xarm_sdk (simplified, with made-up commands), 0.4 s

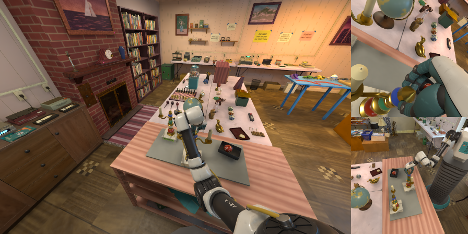R 518 -348 1063, 0 1 -100, 64 -77 -1, 21, tips 15 27 125, 24 64 125, 6 63 125, -10 41 57, -22 41 51. Base. Camera 74 -36 1556, 75 -31 -58, -38 -93 0
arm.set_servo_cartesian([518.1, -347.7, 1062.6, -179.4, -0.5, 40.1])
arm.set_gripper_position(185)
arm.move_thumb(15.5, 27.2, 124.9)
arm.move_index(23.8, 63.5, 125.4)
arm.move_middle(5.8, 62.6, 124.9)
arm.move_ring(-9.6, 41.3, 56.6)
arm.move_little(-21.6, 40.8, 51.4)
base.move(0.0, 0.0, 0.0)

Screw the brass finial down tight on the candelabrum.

arm.set_servo_cartesian([518.6, -348.7, 1062.5, -179.7, 0.1, 4.2])
arm.set_gripper_position(245)
arm.move_thumb(15.3, 23.1, 125.0)
arm.move_index(23.7, 67.7, 125.5)
arm.move_middle(5.6, 67.7, 125.0)
arm.move_ring(-9.6, 40.3, 57.6)
arm.move_little(-21.6, 40.8, 52.4)
base.move(0.0, -0.1, 0.0)
